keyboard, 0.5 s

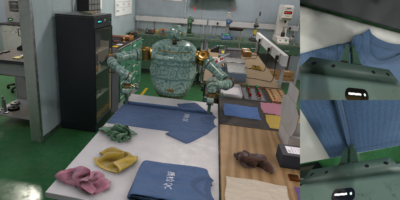R -140 778 2091, 0 100 0, -20 0 -98, 4. L 461 778 1966, -1 100 0, -21 0 -98, 6. Base. Camera 1599, 2 34 94, 100 -5 0

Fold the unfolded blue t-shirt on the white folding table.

R> a2 r64 s5 k5 j1 x4 L> r64 s4 k4 j1 x5
